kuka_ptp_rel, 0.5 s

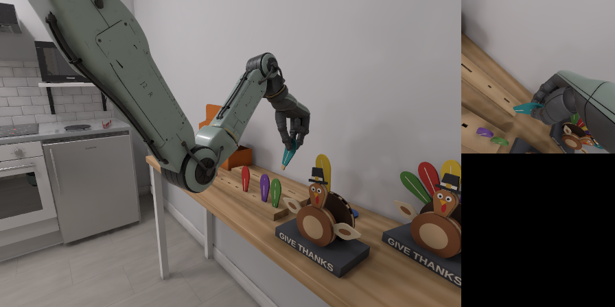R joints -1 25 109 -15 -98 3, 677 -29 228, -2 -15 -99, 98 -20 1, 2, tips 19 46 149, 31 67 150, 9 66 150, -14 52 68. Torso joints 733. Base. Camera -39 -408 429, 71 64 -28, 67 -74 0

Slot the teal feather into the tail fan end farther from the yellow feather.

PTP_REL {A1 20.42, A2 -0.01, A3 3.08, A4 21.63, A5 -1.83, A6 -5.62}
GRIP(0.0)
